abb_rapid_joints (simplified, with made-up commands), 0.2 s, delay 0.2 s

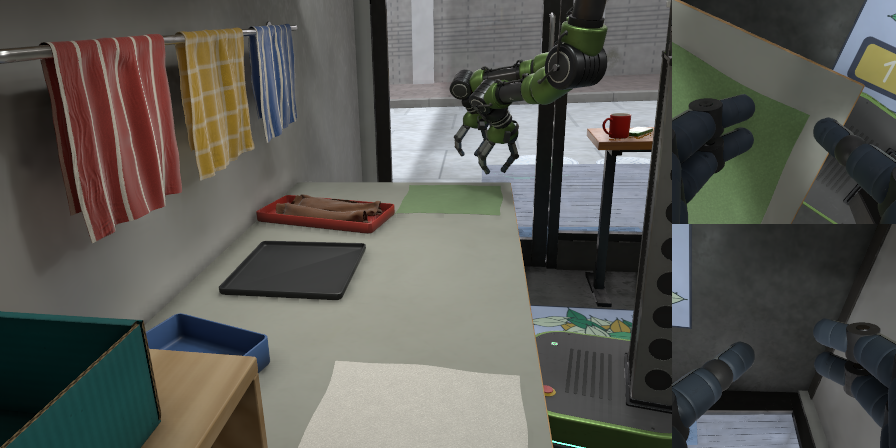R joints 9 6 74 -25 -100 -35, 474 -334 61, 21 -5 -98, 86 49 16, 37, tips 0 -27 146, 12 27 147, -12 27 147. L joints -44 5 75 38 -81 61, 353 -129 60, 19 -17 -97, -87 -49 -9, 37, tips 0 27 146, 12 -26 147, -12 -26 147. Torso joints 786. Base. Camera 69 1640 515, 40 -85 -33, -91 -40 -6
T_ROB_R: MoveAbsJ [9.4,6.3,74.4,-24.8,-100.5,-35.4], v10, fine, tool0;
T_ROB_R: g_MoveTo 36.9;
T_ROB_R: Set_thumb [0.0,-27.4,145.6];
T_ROB_R: Set_index [11.5,26.6,146.6];
T_ROB_R: Set_middle [-11.5,26.5,146.7];
T_ROB_L: MoveAbsJ [-43.8,5.0,74.6,37.5,-81.0,60.9], v10, fine, tool0;
T_ROB_L: g_MoveTo 36.8;
T_ROB_L: Set_thumb [0.0,27.5,145.9];
T_ROB_L: Set_index [11.5,-26.3,146.9];
T_ROB_L: Set_middle [-11.5,-26.5,146.8];
Set_torso [785.8];
Set_base [0.0,0.0,0.0];

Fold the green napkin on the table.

T_ROB_R: MoveAbsJ [-0.7,6.4,74.2,-14.6,-106.7,-20.0], v300, fine, tool0;
T_ROB_R: g_MoveTo 39.3;
T_ROB_R: Set_thumb [0.0,-29.1,145.6];
T_ROB_R: Set_index [11.5,27.6,146.6];
T_ROB_R: Set_middle [-11.5,27.5,146.7];
T_ROB_L: MoveAbsJ [-31.3,2.0,78.9,29.4,-95.9,49.1], v300, fine, tool0;
T_ROB_L: g_MoveTo 40.7;
T_ROB_L: Set_thumb [0.0,29.6,145.9];
T_ROB_L: Set_index [11.5,-28.4,146.9];
T_ROB_L: Set_middle [-11.5,-28.0,146.8];
